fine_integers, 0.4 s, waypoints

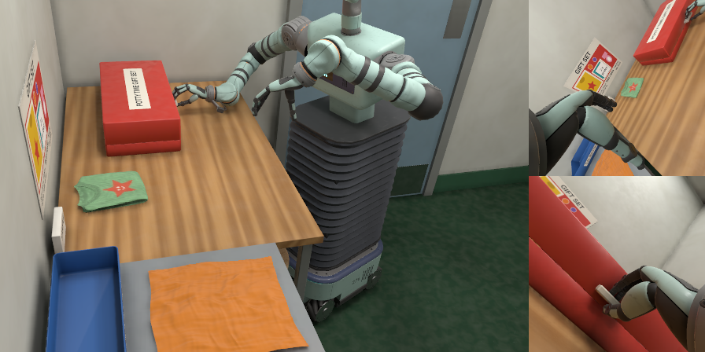R 471 -437 844, 77 -35 -53, 48 -22 85, 16, tips 13 25 105, 18 53 105, 4 54 105. L 585 225 1102, 11 0 -99, -70 71 -8, 81, tips 12 11 103, 18 -89 104, 4 -89 106. Base. Camera 1388 1075 1671, -57 -62 -55, -76 64 7
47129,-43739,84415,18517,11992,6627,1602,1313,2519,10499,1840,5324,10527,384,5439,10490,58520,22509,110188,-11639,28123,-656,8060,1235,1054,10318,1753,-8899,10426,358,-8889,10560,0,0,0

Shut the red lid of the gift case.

47051,-43658,83834,18700,12216,6514,214,1323,2536,10497,1749,4626,10411,414,5007,10324,58531,22496,110178,-11640,28129,-658,8060,1243,1001,10372,1787,-8840,10458,357,-8894,10552,-3,12,4
